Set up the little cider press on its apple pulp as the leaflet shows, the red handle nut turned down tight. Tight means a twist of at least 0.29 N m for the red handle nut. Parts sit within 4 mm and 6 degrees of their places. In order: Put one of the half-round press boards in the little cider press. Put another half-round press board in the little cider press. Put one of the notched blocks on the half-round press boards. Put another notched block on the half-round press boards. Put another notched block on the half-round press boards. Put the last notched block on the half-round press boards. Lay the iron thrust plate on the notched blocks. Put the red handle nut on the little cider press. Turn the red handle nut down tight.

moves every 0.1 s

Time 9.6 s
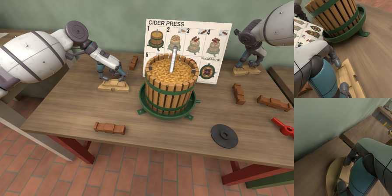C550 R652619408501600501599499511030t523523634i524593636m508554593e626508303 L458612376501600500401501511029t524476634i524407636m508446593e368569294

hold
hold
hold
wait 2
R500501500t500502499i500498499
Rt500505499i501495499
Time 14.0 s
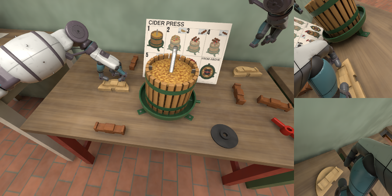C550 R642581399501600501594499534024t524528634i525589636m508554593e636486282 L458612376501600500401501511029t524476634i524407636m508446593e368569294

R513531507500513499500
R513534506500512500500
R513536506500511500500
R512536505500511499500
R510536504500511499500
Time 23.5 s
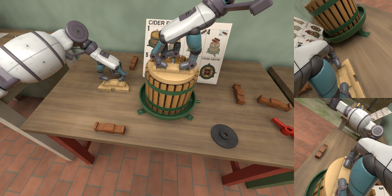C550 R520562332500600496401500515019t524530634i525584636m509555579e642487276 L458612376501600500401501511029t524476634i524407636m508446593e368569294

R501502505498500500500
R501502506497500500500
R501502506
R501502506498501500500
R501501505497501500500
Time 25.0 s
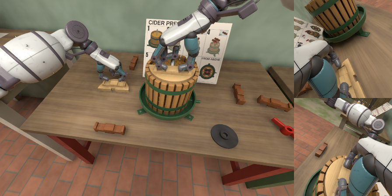C550 R521568337499599489401501516019t524530634i525584636m509555579e640490281 L458612376501600500401501511029t524476634i524407636m508446593e368569294

R500504500
R500504500
R500504500
R500503500
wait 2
L500501500
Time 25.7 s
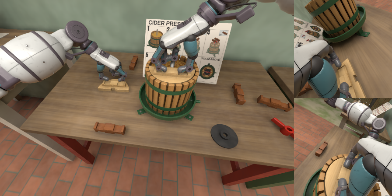C550 R521569337499599489401501516019t524530634i525584636m509555579e640491281 L458612376501600500401501511029t524476634i524407636m508446593e368569294

L499503501
L498505501
L497505501
L497505501
L497505502
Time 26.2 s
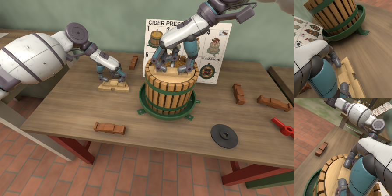C550 R521569337499599489401501516019t524530634i525584636m509555579e640491281 L457614377501600500401501511029t524476634i524407636m508446593e368570293

L498506501
L499506501
L500506500
L500505500
L500505500
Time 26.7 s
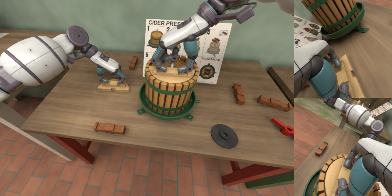C550 R521569337499599489401501516019t524530634i525584636m509555579e640491281 L456617377501600500401501511029t524476634i524407636m508446593e368571293

L500505500
L500506500
L500505500
L500505500
R500500500 L500500500
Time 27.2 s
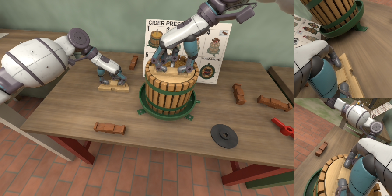C550 R521569337499599489401501516019t524530634i525584636m509555579e640491281 L456619377501600500401501511029t524476634i524407636m508446593e368572293

hold
hold
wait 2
Lt500501500
Rt501510496i502491496 Lt500498499i500503499
R500499500t500502499i500498499 L500501500t500495499i500505499
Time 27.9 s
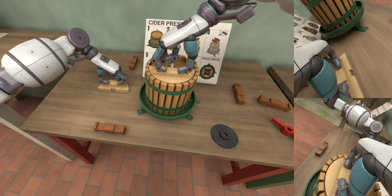C550 R521569337499599489401501516019t524530634i526584636m509555579e640491281 L456619377501600500401501511028t524475633i525409635m508446593e368572293

Rt500499500i500501500 L500502500
R500498500 Lt500496500i500505500
R500497500t500498500i500501500 Lt500497500i500505500
R500496500t500498500i500502500 Lt500497500i500505500
R500492501t500496500i499505500m500499505 Lt500497500i500499500
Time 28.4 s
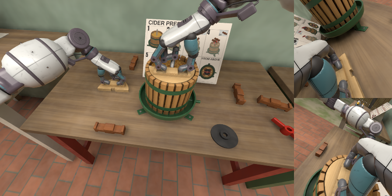C550 R521568337499599489401501516023t524528634i525586636m509555579e640490281 L456619377501600500401501511020t524470633i525415635m508446593e368572293

R501482501t500494501i499508499m500500507 Lt500501500i500501500
R504469501500502500500i499506500m500500507 Lt501498499i501504499m500500498
R513457503501509500500t500498500m500500507 Lm500500497
R525456505501516500500m500500503 Lm500500497
R537466508501524500500t500501499m500500505 Lt500497499i500505499m500500497
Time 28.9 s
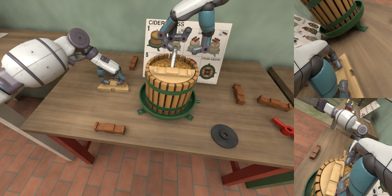C550 R529550338498600491405501531031t524523635i524593636m509555589e644486272 L456619377501600500401501511019t524470633i526415635m508445590e368572293

R547482510501529500500 L500500500
R555497513502530499500 L500499500t500496499i501506498m500500498
R559509514502529498500 L500498500
R559519514502527498500 L501496501t500494498i501508498m500500498
R558526514502525498500 L501490501
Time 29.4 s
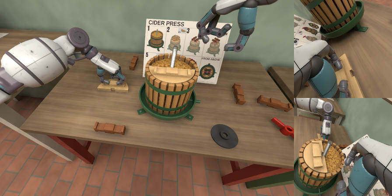C550 R557552345494600496433500574030t524523634i524593636m509555592e657491249 L456618377501600500401501511019t524470634i525416636m508445587e368572293

R557530513501524498500 L501480500t500492497i501509497m500500498
R555533513501523498500 L501468499
R553536512501522497500 L504453499t501491497i502509496m500500498e498480506
R552540512501521497500 L508442499e501476510
R550542511501521497500 L513437498t501490497i502510496m500500498e504474513
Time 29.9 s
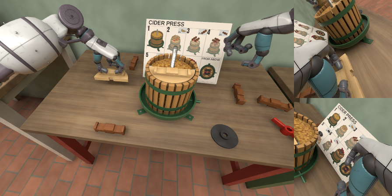C550 R585570351495600499467500594030t524523634i524593636m509555593e666509237 L459596376501600500401501511019t524470634i526416636m508445584e368564295

R549544511501521497500 L518439497e508475515
R547545511501522497500 L524441497499501500500t501488495i502512495m500500498e512474518
R545547511501523497500 L530444495e516475520
R543550510501523496500 L536448494499501500500e520477521
R539552509501523496500 L542452493t501486495i501514495m500499499e524479522
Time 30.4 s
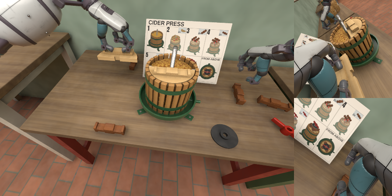C550 R606591355497600500502500600030t524523634i524593636m509555593e669524232 L471570374501600499401501512019t524470634i526416636m509445582e374551304

R534555508501522497500 L547458492498501500500e527479523
R527553506501518497500 L551464491t501485494i502515493m500499498e530481523
R518545504500510498500 L555471490499501500500e532483522
R509532502 L558477489e536487522
R504517500 L560486487499501499500e536491520
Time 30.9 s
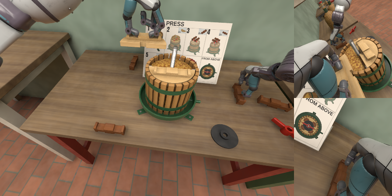C550 R618615358500600500527500596030t524523634i524593636m509555593e668520238 L501552368500600497401501513019t524470634i525416636m509444580e391542316

R501505499501500499500 L560496485499501499500e536495518
L557509483499501500500e534503515
R499500500 L548519483499501500500e527509511
L531525486499501499500e515515505
L514523490e503513500
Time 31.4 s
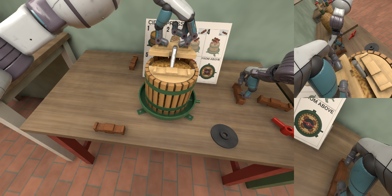C550 R618615358501600501527499596030t524523634i524593636m509555593e667520239 L525559359500600495401500515019t524470634i525416636m509444580e406543322

L503513496
hold
hold
hold
L500500500
hold
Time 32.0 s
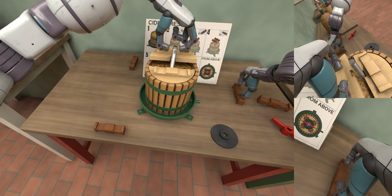C550 R618615358501600501527499596030t524523634i524593636m509555593e667520239 L525561359501600495401501515019t524470634i525416636m509444580e406545322

L500501498
L500502496501500500500
L499503495
L499503495
L499503495501501500500
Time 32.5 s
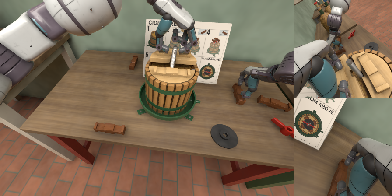C550 R618615358501600501527499596030t524523634i524593636m509555593e667520239 L525562357501600496401501515019t524470634i525416636m509444580e405546321

L500503495
L500503495
L499503497
L499503499
R500501499 L500504500
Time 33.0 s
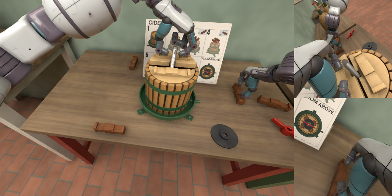C550 R618615358501600501527499596030t524523634i524593636m509555593e667520239 L525564355501600497401501516019t524470634i525416636m509444580e404548321

R500503499 L500505499
R499504498 L500505499
R499504498 L500505500
R499505498 L500505500
R500505499 L500505500
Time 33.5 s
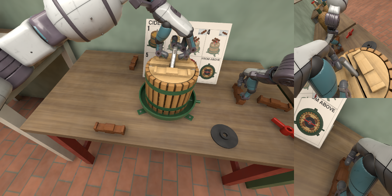C550 R618617357501600501527498596030t524523634i524593636m509555593e668521239 L525567355501600497401501516019t524470634i525416636m509444580e404549320

R500504500 L500504500
R500504500 L500503500
R500504500 L500503500
R500504500 L500503500
R500503500 L500502500
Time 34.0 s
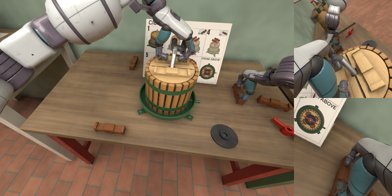C550 R618619357501600501527499596030t524523634i524593636m509555593e667520240 L525569355501600497401501516019t524470634i525416636m509444580e403551320

hold
hold
R500502500t500502499i500498499 Lt500490496i502511496m500500499
R500501500t501505499i501495499 L500500500t500498499i500503499m500500499
L500499500t500501500i500499500m500500501
Ri500496500 L500498500m500500501
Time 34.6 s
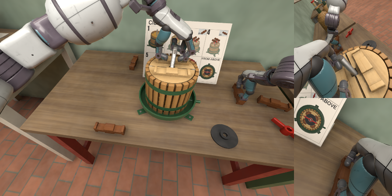C550 R618619357501600501527499596024t524527633i525589635m509555593e667520240 L525569355501600497401501516020t524470634i525416636m509444579e403551320

Rt500504500i501495500 L500497500t500502500i500498500
Ri501495500 L500494501t500503500i499496500m500501504
Rt500503500i501495500 L499486502t500506499i499493499m500501507e499490501
Rt500499500i500499500 L497476505500498500500t500506502i499493500m500500507e500485502
Rt500502499i500497498m500500499 L492465513501489500500t500503500m500500507e494477500
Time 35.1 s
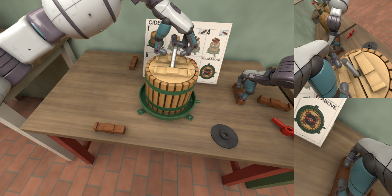C550 R618619357501600501527499596020t524529633i526584636m509555593e667520240 L524564356501600497401501516027t524475634i525410636m509445585e404547321

Rm500500497 L486460523501480500500m500501506e488473497
R500499499t500504499i500496499 L478459533501474499500e482470494
R500498500i501495499m500500497 L474465540500472499500m500500502
R500497500t500504499i501494499m500500497 L471472545500472500500
R500493501t500505498i501494498 L470478548501473500500
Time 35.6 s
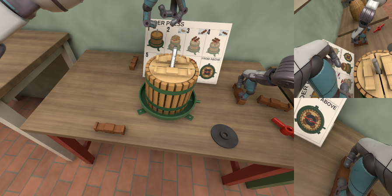C550 R618619357501600501527499596019t524530634i526584636m509555588e667521239 L514544374502600497404501472030t524477634i524407636m508446593e397533319

R498484500t500506498i501493498m500500498 L469486550502473500500e491482495
R495473499e503504490 L468493551502473500500e493484496
R486460497500499500500t500507497i501492497m500500498 L468503551501474501500e494490496
R476452495500498501500 L469513551501475501500e497497498
R467448495500498501500t500508497i501491496m500500498 L471523549502476501500e498503499
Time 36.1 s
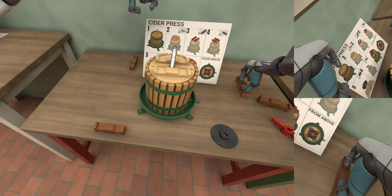C550 R613603356500600502526498597019t524530634i525584636m509555585e668522235 L498542400503600499427501431030t524477634i524407636m508446593e394527317

R461450494500498501500 L472532546502476501500e499507500
R456453492500498501500t501509497i502489496m500500498 L475541540501477501500e501513501
R454456492 L479548535501479501500e501516501
R452459491499499501500t501511496m500500498 L483553529502481501500e501519501
R450461491499498502500i502488495 L486558525502482501500e502522501
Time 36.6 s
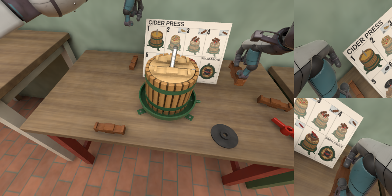C550 R591580353499600502524498597019t525530634i526584636m509555583e664505242 L486562420502600500459501409030t524477634i524407636m508446593e395533318

R448462491 L489560520501484501500e503523501
R447464491500498502500t500512495i502487494m500500499 L491562516501487501500
R446467490 L493563512501490501500
R445468491500498501500t500514495i502486494m500501498 L495563509501494500500e503528499
R443473490500498501500 L497563505501497500500
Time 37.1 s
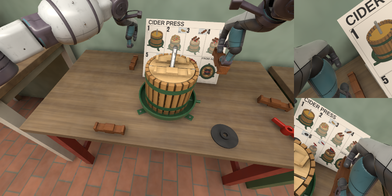C550 R563562348497600503521498598019t524530634i525584636m509555581e651482253 L482593429501600501480501402030t524477634i524407636m508446593e397546318

R441477490500498502500 L498560503
R440486490500497503500i503485493m500500499 L500552501
R443495492t502515494e462472529 L501538501
R457507495500498502500 L501521500
R472515497
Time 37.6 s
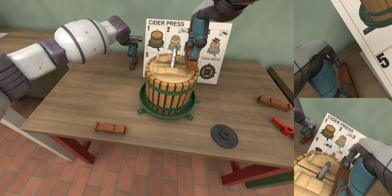C550 R535557345495600503518498598020t525530634i526584636m509556579e632465268 L481615430501600501481501402030t524477634i524407636m508446593e399557317

R488513499
R497505500
hold
L500500500
hold
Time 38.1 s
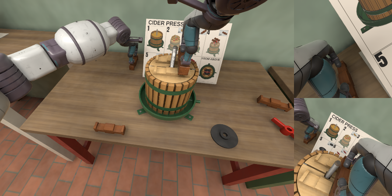C550 R532560344494600503517498599020t525530634i526584636m509556579e629464271 L481615430501600501481502402030t524477634i524407636m508446593e399557317

R501499501499500500500
R502499501498501500500
R502500500498501500500
R501502500
R500504500
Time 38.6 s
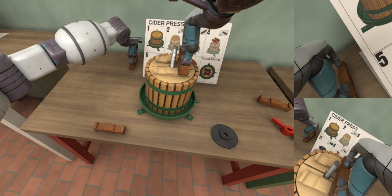C550 R532560345494600501518500598020t525530634i526584636m509556579e629465271 L481615430501600501481502402030t524477634i524407636m508446593e399558317

R500505500
R500504500 L500502500
R500503500 L500503500500500501500
R500503500 L499504499
R500503500 L499504499
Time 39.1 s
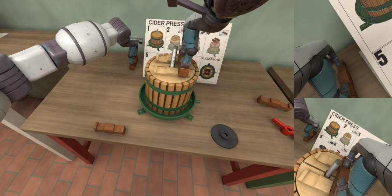C550 R532562345494600501518500598020t525530634i526584636m509556579e629465272 L481616430500600501481501402030t524477634i524407636m508446593e399558317

R500502500 L499505500
R500502500 L500504500
R500502500 L500504500e501498501
R500503500 L500504500
R500503500 L500503500
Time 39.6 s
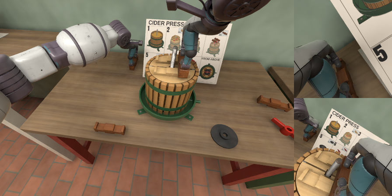C550 R532564345494600501518500598020t525530634i526584636m509556579e629466273 L481619430500600502481502402030t524477634i524407636m508446593e399558317

R500504500 L500504500
L500503500
L500502500
hold
hold
Rt500508497i501492497 L500501500500499500500t500496500i501503499
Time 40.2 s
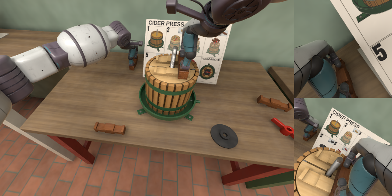C550 R532565345494600501518500598020t525530634i526584636m509556579e629466274 L481620430500600501481501402030t524477634i524407636m508446593e399559317

R500499500t500501500i500499500 Lt500495500i501505499
R500498500t500499500i500501500
R500498500 Li500504500
R500497500t500498500i500502500 Li500505500
R501495500t500496500i499505500m500499505 Lt500496499i500505500
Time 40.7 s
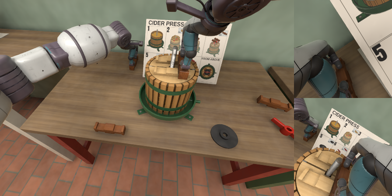C550 R532564345494600501518500598022t525528634i526586636m509556579e629466273 L481620430500600501482501402021t524472634i525414635m508446593e400559317

R504486500500499500500t500494501i499508499m500500507 Li501505500
R510478500500497499500i499506500m500500507 Lt500496500i500499500
R528478500500489499500t499498500m500500507 Lt500498499i500503499
R547486500500481499500m500499506e558542456 Li500504498m500500498
R561497500500478499500m500499505e565559451 L501500500t500498499i501506499m500500497
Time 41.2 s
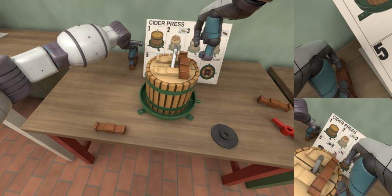C550 R546555344495600500499500600030t524523635i525593636m509554591e643472260 L481619430500600501482501402019t524470633i525415635m509445592e400559317

R564505500500479500500e559568452 L502499500m500500496
R562511500500481499500e550571455 L501497500t501496498i501506498m500500497
R562516499500483499500 L499495500m500500497
R562519499500484499500 L499485500
R562521499500484499500 L501474498t500494498i501507497m500500498
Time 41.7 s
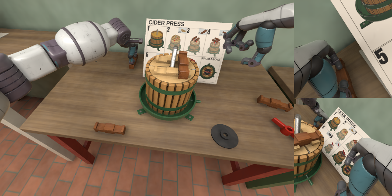C550 R578562343496600499467499594030t524523634i525593636m509554593e666510236 L481615430500600501482501402019t525470634i525416636m509445587e399557317

R561523499500485499500 L503459491e492480500
R560524499500485498500 L505449482i501509497m500500498e487473498
R559526498500486498500 L507443474499500499500t500493497e484473496
R559527498500486498500 L509445466e484476495
R558529499500486498500 L511449460499500499500t500492497i502510496m500500498e483478493
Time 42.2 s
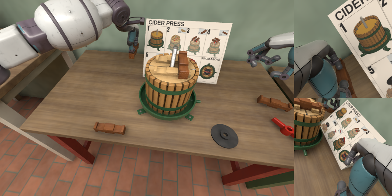C550 R609575342497600500444499583030t524523634i525593636m509554593e670545222 L484589417501600502482502402019t525470634i525416636m509445585e392546316

R558529500500485498500 L513452457499500499500e486478494
R556532499500485498500 L515455454t500490496i502511495m500500498e486480493
R555534499500484499500 L516459451498500499500e490481495
R553536499500483499500 L517462449498500499500e491481495
R551538499500483498500 L518464448498500499500t500489496i502513495m500499499e493482496
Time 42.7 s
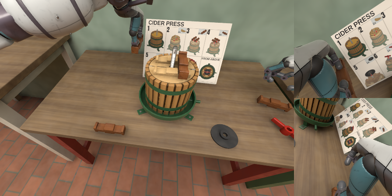C550 R637593341498600500422498563030t524523634i525593636m509554593e669558217 L492568392504600502482502402019t525470634i526416636m509445582e385536312

R546542500500483498500e502489506 L520467446498500499500e497483498
R541545500501484498500e502483510 L521471445498500499500t500487495i502514494m500500498e500484500
R530542500501489498500e502484509 L523475444e503484501
R517535500 L526480443498500499500e508485504
R507521500 L530489443t501486494i503515493m500499499e514490508
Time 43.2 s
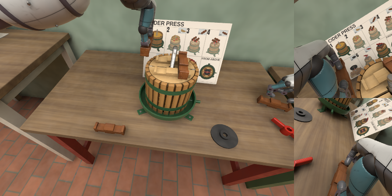C550 R653614340499600501412499547030t524523634i525593636m509554593e669553220 L503554364506600501483502402019t524470634i525416636m509445580e384528312

R502508500 L533499447498500499500e519495511
L531510461499500499500e519499511
L526517477499500499500
L515515490
hold
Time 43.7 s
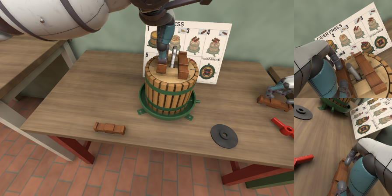C550 R653615340500600501412499547030t524523634i525593636m509554593e669553220 L515560349507600500483501402020t524470634i526416636m509444579e393529317

hold
L500499499
R500500500
hold
L500500501499499499500
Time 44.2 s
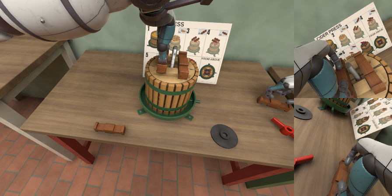C550 R653615340500600501412499547030t524523634i525593636m509554593e669553220 L515560349507600500483501402020t524470634i526416636m509444579e393529317

L498499501499498498500
L498499500499497497500
L499501499
L500503500
L500504500
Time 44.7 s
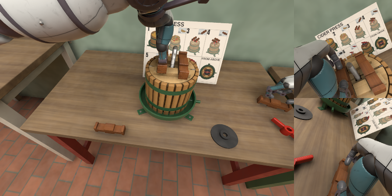C550 R653615340500600501412499547030t524523634i525593636m509554593e669553220 L515560349510599499486500401020t524470634i526416636m509444579e392530316

R500501500 L500505500
R500503500 L500505500
R500505501 L500504500
R500506501 L500503500
R500505501500499501500 L500503500
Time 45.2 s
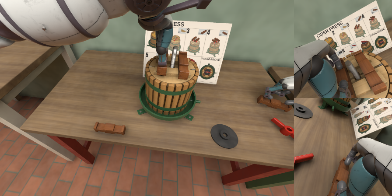C550 R653617340500600501412499547030t524523634i525593636m509554593e670553221 L515562349510599499486500401020t524470634i526416636m509444579e392532316

R500505500 L500502500
R501504500500500500500 L500502500
R500505500 L500503500
R500504500 L500503500
R500504500 L500503500
